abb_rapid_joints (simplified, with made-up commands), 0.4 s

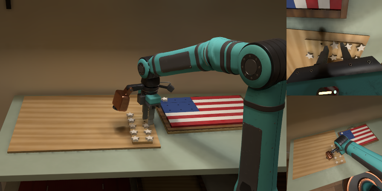R joints -43 1 114 0 65 -82, 478 392 57, 0 0 -100, -81 -58 0, 38. Camera -910 201 823, 89 14 -43, 17 -98 5
MoveAbsJ [-43.2,0.7,114.3,0.1,64.5,-82.5], v10, fine, tool0;
g_MoveTo 37.9;

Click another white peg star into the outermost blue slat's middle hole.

MoveAbsJ [-43.1,1.5,115.7,0.1,62.4,-82.6], v50, fine, tool0;
